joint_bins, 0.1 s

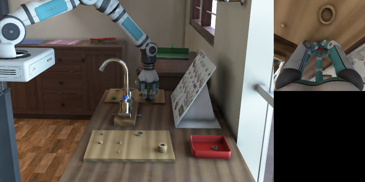R joints -31 60 76 0 44 48, 606 327 828, 0 0 -100, 95 -30 0, 11, tips 0 -12 146, 12 -4 146, 8 12 146, -10 12 146, -13 -4 146. Torso joints 737. Base. Camera 678 -1242 1352, -8 95 -30, 100 8 0

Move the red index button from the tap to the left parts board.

128 128 128 128 129 129 16 128 128 128 128 128 128 128 128 128 128 128 128 128 128 128 128 128 128 128
